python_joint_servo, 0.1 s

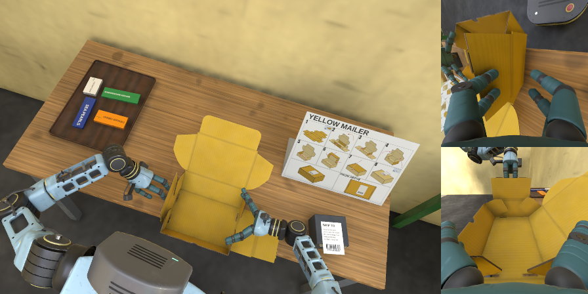R joints 38 61 -71 87 160 -59 -28, 418 -141 914, 1 98 -19, 100 -1 1, 112, tips 19 -92 115, 19 94 113, -19 90 116, -19 -91 116. L joints 25 53 -37 116 83 -74 -48, 406 130 929, 1 -57 -82, -1 82 -57, 49, tips 18 33 132, 19 -33 131, -19 -33 131, -19 33 131. Torso joints 741. Base. Camera 20 -93 2085, 48 6 -88, 30 -95 10
right.servo_j([0.656, 1.057, -1.247, 1.525, 2.792, -1.027, -0.485])
right.gripper.move(0.112)
right.move_thumb(0.019, -0.092, 0.115)
right.move_index(0.019, 0.094, 0.113)
right.move_middle(-0.019, 0.090, 0.116)
right.move_ring(-0.019, -0.091, 0.116)
left.servo_j([0.441, 0.932, -0.646, 2.030, 1.447, -1.297, -0.831])
left.gripper.move(0.049)
left.move_thumb(0.018, 0.033, 0.132)
left.move_index(0.019, -0.033, 0.131)
left.move_middle(-0.019, -0.033, 0.131)
left.move_ring(-0.019, 0.033, 0.131)
torso.move(0.741)
base.move(0.000, 0.000, 0.000)

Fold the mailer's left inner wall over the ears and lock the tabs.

right.servo_j([0.649, 1.046, -1.249, 1.501, 2.802, -1.047, -0.484])
right.move_thumb(0.019, -0.079, 0.123)
right.move_index(0.019, 0.081, 0.121)
right.move_middle(-0.019, 0.077, 0.124)
right.move_ring(-0.019, -0.078, 0.124)
left.servo_j([0.443, 0.930, -0.647, 2.028, 1.445, -1.298, -0.830])
left.gripper.move(0.050)
left.move_index(0.019, -0.034, 0.131)
